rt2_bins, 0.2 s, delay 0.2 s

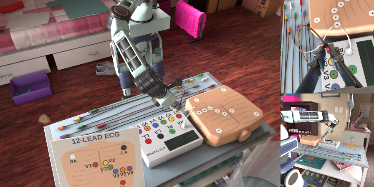R 623 -106 143, -8 60 -79, 100 9 -4, 13. Base. Camera 1157 -542 860, -65 31 -69, 43 90 0

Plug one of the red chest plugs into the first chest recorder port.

0 128 129 127 128 128 128 255 128 128 128
